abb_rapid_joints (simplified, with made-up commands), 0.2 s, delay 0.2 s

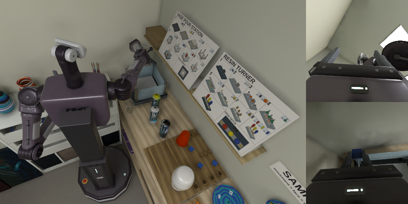R joints 96 33 -126 45 -73 -19 6, 637 -543 181, 13 -71 -70, -98 -18 0, 30. L joints -43 13 -13 135 8 90 99, 230 184 429, 0 0 100, -95 32 0, 110. Torso joints 824. Base. Camera -585 -204 1174, 60 -19 -78, -19 -98 9
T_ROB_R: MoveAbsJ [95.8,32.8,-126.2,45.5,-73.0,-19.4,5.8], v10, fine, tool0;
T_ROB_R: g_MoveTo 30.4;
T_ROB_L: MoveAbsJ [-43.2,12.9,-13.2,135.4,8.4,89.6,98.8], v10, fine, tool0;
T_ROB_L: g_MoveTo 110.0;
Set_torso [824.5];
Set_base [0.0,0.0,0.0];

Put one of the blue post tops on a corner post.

T_ROB_R: MoveAbsJ [95.8,32.9,-126.2,45.5,-73.0,-19.4,5.8], v10, fine, tool0;
T_ROB_R: g_MoveTo 44.6;
T_ROB_L: MoveAbsJ [-43.3,13.0,-13.2,135.4,8.4,89.7,98.7], v10, fine, tool0;
